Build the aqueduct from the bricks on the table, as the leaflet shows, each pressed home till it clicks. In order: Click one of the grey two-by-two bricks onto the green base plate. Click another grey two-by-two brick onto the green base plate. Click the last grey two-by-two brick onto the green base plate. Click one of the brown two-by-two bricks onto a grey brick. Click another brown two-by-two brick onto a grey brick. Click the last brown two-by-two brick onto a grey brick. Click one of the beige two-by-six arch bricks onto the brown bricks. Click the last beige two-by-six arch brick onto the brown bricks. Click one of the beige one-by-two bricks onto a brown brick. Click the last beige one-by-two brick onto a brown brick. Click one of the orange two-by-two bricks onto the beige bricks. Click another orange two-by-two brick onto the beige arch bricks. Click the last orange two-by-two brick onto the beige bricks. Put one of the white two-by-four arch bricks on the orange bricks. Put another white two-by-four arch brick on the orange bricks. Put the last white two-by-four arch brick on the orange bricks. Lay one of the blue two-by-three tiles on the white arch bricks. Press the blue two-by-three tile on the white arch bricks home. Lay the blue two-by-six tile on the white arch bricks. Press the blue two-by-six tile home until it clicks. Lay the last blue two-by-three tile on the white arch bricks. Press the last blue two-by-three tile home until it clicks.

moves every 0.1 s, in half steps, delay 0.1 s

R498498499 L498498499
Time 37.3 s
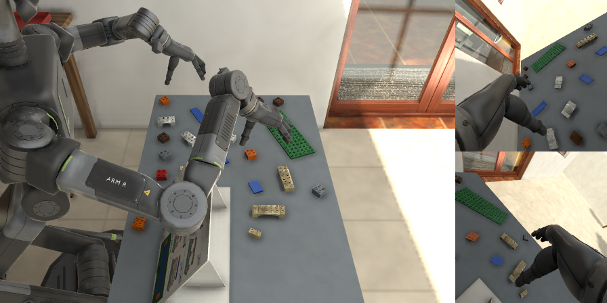C543 R524674447500600500596500529096t515488623i521606624m504606625r487607622l472604602e476653369 L465673520500600500404500471096t515512623i521394624m504394625r487393622l472396602e395656569

R498490499e500480494 L498490499
R498474499e502444486 L498476499e502498490
R499456497501500498500e499418482 L498458499501500498500e505496483
R497450497e497414486 L497450497e506488481
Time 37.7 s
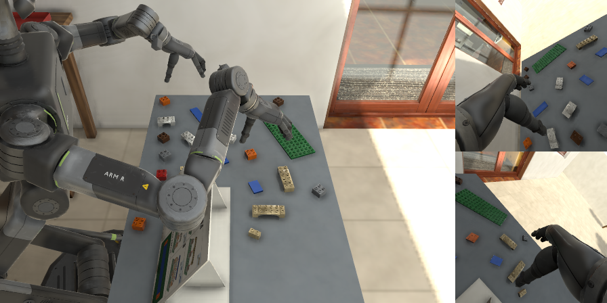C543 R524669447500600500596500529096t515488623i521606624m504606625r487607622l472604602e476643367 L465669520500600500404500471096t515512623i521394624m504394625r487393622l472396602e395655567

R497450497e495420491 L497450497e505480483
R498458499e496428494 L499458497e502480484
R500474500e495442496 L500474500e495488485
Re497466497 Le499502487
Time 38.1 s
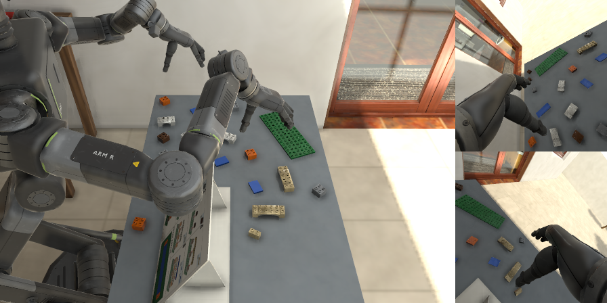C543 R524661447500600500596500529096t515488623i521606624m504606625r487607622l472604602e476630366 L464660519500600500404500471096t515512623i521394624m504394625r487393622l472396602e396652564

hold
hold
R498494499500500500500 L498494499500500500500
hold
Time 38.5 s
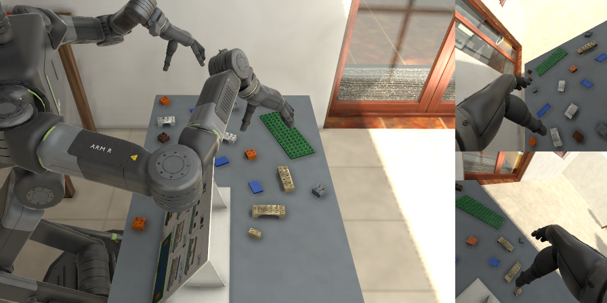C543 R524661447500600500596500529096t515488623i521606624m504606625r487607622l472604602e475626365 L465660520500600500404500471096t515512623i521394624m504394625r487393622l472396602e396652563

B501499499
B508495494
R499498497 B518489485
B529481476
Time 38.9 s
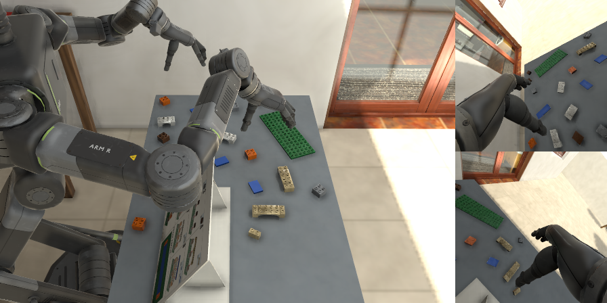C543 R525660445501600500596499528096t515488623i521606624m504606625r487607622l472604602e476626364 L467659518501600500404500472096t515512623i521394624m504394625r487393622l472396602e398652562

B538474469
B546469463
B550467459
B552465457
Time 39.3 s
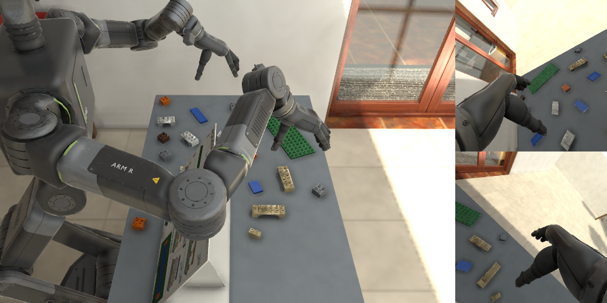C543 R546661423500600500598500518096t515488623i521606624m504606625r487607622l472604602e487626349 L495660502500600500402500482096t515512623i521394624m504394625r487393622l472396602e427652554

B550466458
B546469462
B540473466
L492496501 B533478473
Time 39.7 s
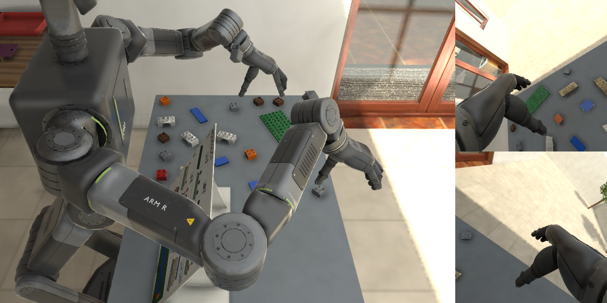C543 R569661391500600500600500505096t515488623i521606624m504606625r487607622l472604602e502626324 L530660476500600500400500496096t515512623i521394624m504394625r487393622l472396602e473652535

B523485481
B512492490
hold
hold
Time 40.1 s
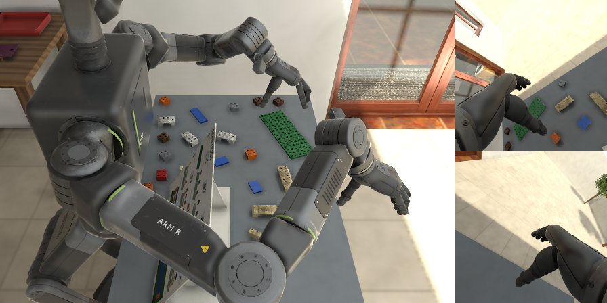C543 R574661381500600500600500501096t515488623i521606624m504606625r487607622l472604602e504626317 L538660468500600500400500499096t515512623i521394624m504394625r487393622l472396602e484652530

hold
hold
hold
hold
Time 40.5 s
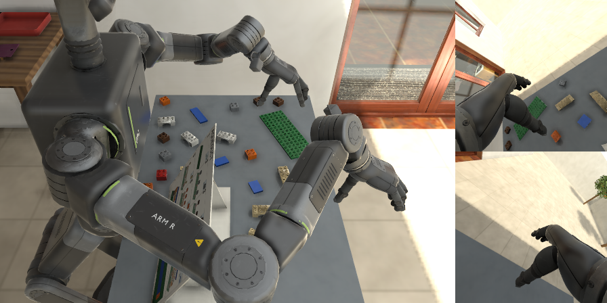C543 R574660382500600500600500501096t515488623i521606624m504606625r487607622l472604602e504626317 L537660469500600500400500499096t515512623i521394624m504394625r487393622l472396602e484652530

hold
hold
hold
hold
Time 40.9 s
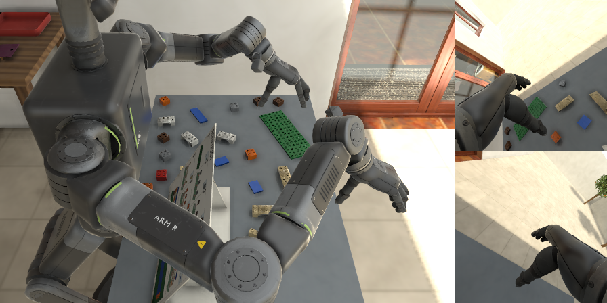C543 R574660382500600500600500501096t515488623i521606624m504606625r487607622l472604602e505626317 L538660468500600500400500499096t515512623i521394624m504394625r487393622l472396602e484652529

E503500
E521498
E551496
E584493
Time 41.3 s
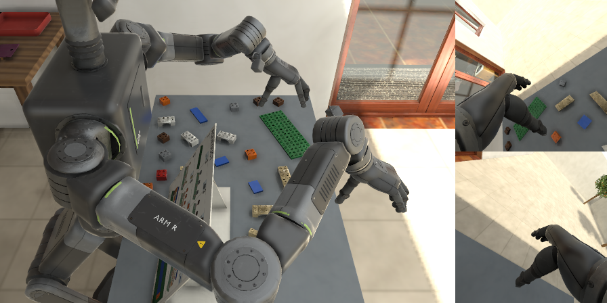C543 R574660382500600500600500501096t515488623i521606624m504606625r487607622l472604602e505626317 L538660468500600500400500499096t515512623i521394624m504394625r487393622l472396602e484652529

E607491
E613490
E602491
E573494
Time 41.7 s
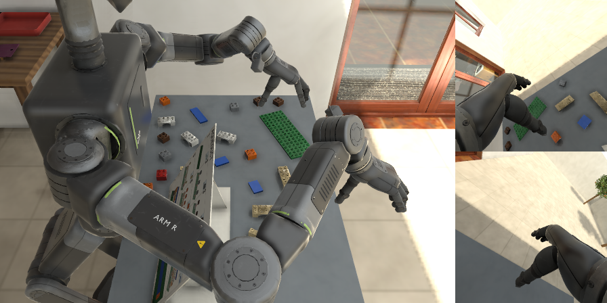C543 R574660382500600500600500501096t515488623i521606624m504606625r487607622l472604602e505626317 L538660469500600500400500499096t515512623i521394624m504394625r487393622l472396602e484652529

hold
hold
hold
hold
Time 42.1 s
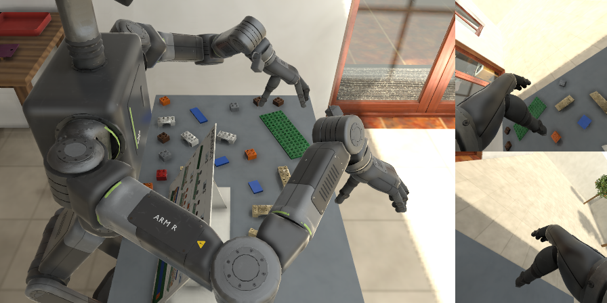C543 R574660382500600500600500501096t515488623i521606624m504606625r487607622l472604602e505626317 L538660468500600500400500499096t515512623i521394624m504394625r487393622l472396602e484652529

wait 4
Li501500500r500508501l500501501
Li502500500m501500500r500538496l502520507
Lm502500500r502563471l505552498
Li502500500r502552451l507562471
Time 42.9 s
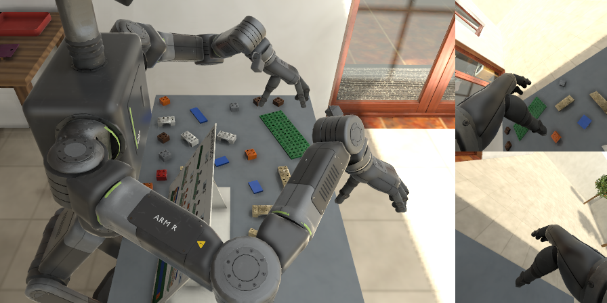C543 R574660382500600500600500501096t515488623i521606624m504606625r487607622l472604602e505626317 L538660468500600500400500499096t515512623i523395624m505394625r487435615l474422609e484652529

Lr502525452l505540452
Lr501504474l502512464
Ll500499484
hold
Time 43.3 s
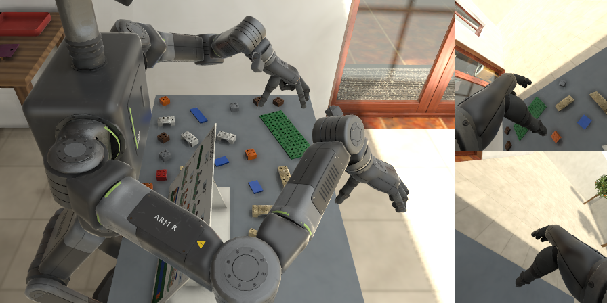C543 R574660382500600500600500501096t515488623i521606624m504606625r487607622l472604602e505626317 L538660468500600500400500499096t515512623i524395624m506394625r490460568l479461563e484652529

L506498494t500495501i500509501m500506500r500500499l500500497
L520500486t500489501i500514501m500511500r500500499e516484496
L535518476t500489501i500513500m500512500e518488490
L547548470t500487500i500511500m500512500e514510480
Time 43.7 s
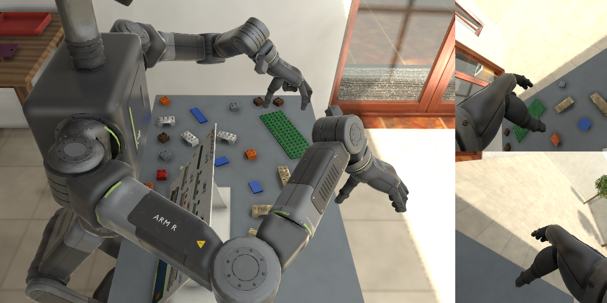C543 R574660382500600500600500501096t515488623i521606624m504606625r487607622l472604602e505626317 L541660467500600500400500499085t515504624i524406626m506402625r490460567l478461560e485651529

L551574466500496500500t500489500i500505500m500511500
L551584466500490500500t500494500i500504500m500505500
L551588466500482497500i500501500m501500500
L548588469500472497500t500494500i500504500m500502500r500500499l501499499
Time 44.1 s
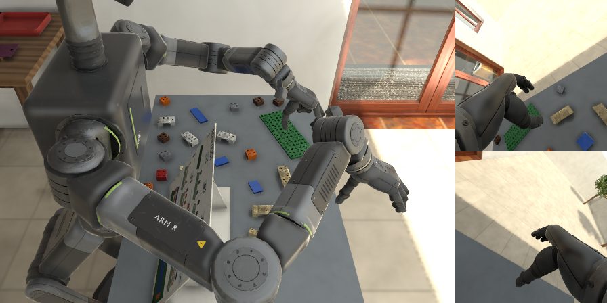C543 R574660382500600500600500501096t515488623i521606624m504606625r487607622l472604602e505626317 L552676460499600500400499494064t515493624i524414625m506413625r490460566l478461560e489656523

L545588469500464497500t500499500i500501500m500502500l501500500
L545588469500460497500t500496500i500502500m500503500
L544590470499460499500t500502500i500499500m500501500
L544592473500460500500e516528425
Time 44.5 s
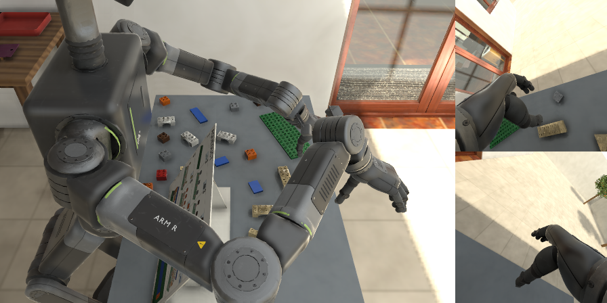C543 R574660382500600500600500501096t515488623i521606624m504606625r487607622l472604602e505626317 L563695454499600500405499469059t515490624i524416625m506415625r490460566l479461560e492664510

L538590476501460499500e514524427
L530584479500460497500i500499500e510522428
L518572487500464497500
L509554494500472497500
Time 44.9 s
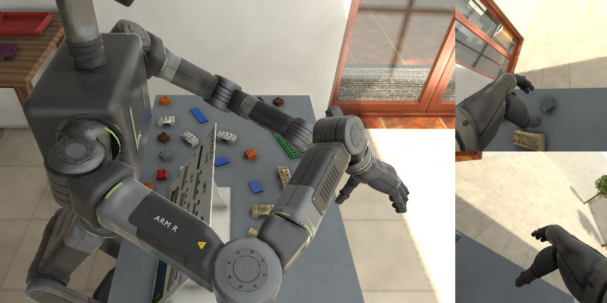C543 R574660382500600500600500501096t515488623i521606624m504606625r487607622l472604602e505626317 L570714449499600500417499444062t515492624i524415625m506415625r490460566l479461560e495670494

L501534499500484497500
L499514501500494500500
L499502501500498500500
hold
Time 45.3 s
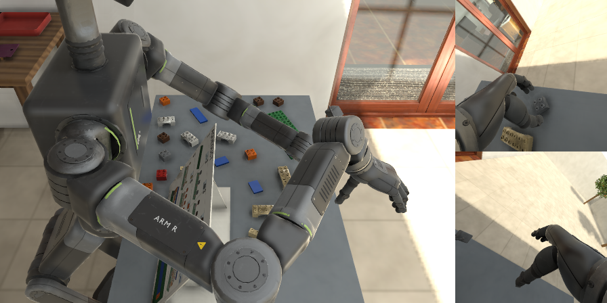C543 R574660382500600500600500501096t515488623i521606624m504606625r487607622l472604602e505626317 L571720449500600500424500435062t515492624i524415625m506415625r490460566l479461560e495672488

hold
L496510499t500494500i500506500m500506500
L496524496500498500500t500489500i500511500m500511500
L496528496t500492500i500503500m500503500l500500499
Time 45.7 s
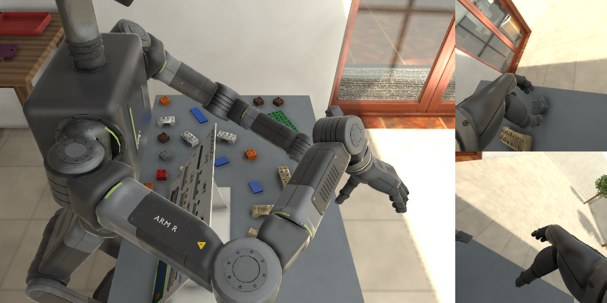C543 R574660382500600500600500501096t515488623i521606624m504606625r487607622l472604602e505626317 L571723448500600500424500435051t515487624i524421625m506421625r490460566l479461560e494673487

L497522500t499500500i500501500m500501500l500499500
L497512503t500498500i500503500m500503500
Lt500493499m500505499
Lt502480496i499510498m500510497r500499498l500500498
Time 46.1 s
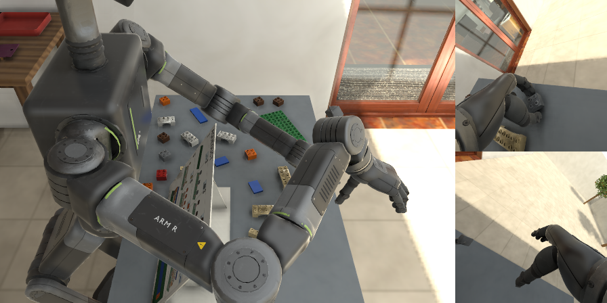C543 R574660382500600500600500501096t515488623i521606624m504606625r487607622l472604602e505626317 L571726448500600500424500435042t515482624i524425626m506425625r490460566l479461560e494674486

Lt500499500i500502500m500501500r500500501l500501500
Lr500500501
Lt499508502i500497501l500500501
Li500499500
